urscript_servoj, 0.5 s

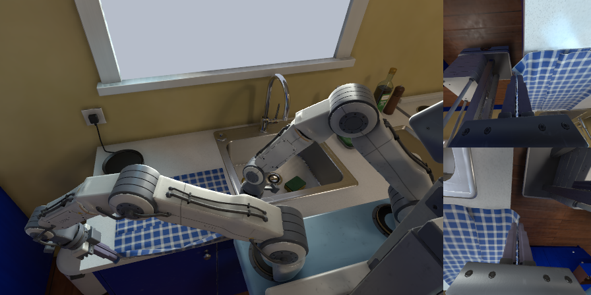R joints -61 38 112 16 27 -43, 462 201 998, -7 12 -99, -100 -1 7, 3. L joints 72 62 64 7 77 -163, 456 624 997, 0 -40 -92, 100 3 -2, 2. Torso joints 837. Camera 17 396 1783, 72 -19 -67, -25 -97 1
servoj([-1.0600, 0.6670, 1.9508, 0.2797, 0.4673, -0.7581]) # right
rq_move(247) # right
servoj([1.2521, 1.0789, 1.1138, 0.1257, 1.3427, -2.8426]) # left
rq_move(247) # left
set_torso([0.837])

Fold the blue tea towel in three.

servoj([-0.8182, 0.5565, 1.8754, 0.3902, 0.5014, -1.0433]) # right
rq_move(255) # right
servoj([1.0895, 1.0960, 0.8091, 0.2067, 1.5416, -2.6676]) # left
rq_move(252) # left
